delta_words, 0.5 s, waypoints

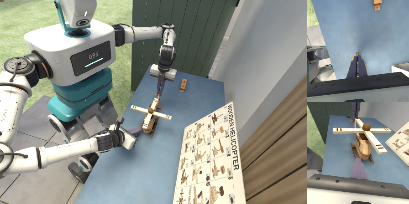R 1 709 512, 50 57 65, 80 -1 -60, 0. L 103 628 727, 0 100 0, 96 0 -28, 5. Base. Camera 733, 7 69 72, 99 -11 0

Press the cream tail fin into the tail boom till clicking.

R left 5 up 6 near 4 tipnear 1 tipleft 1 open 1 L down 4 tipnear 1 tipleft 1 open 15
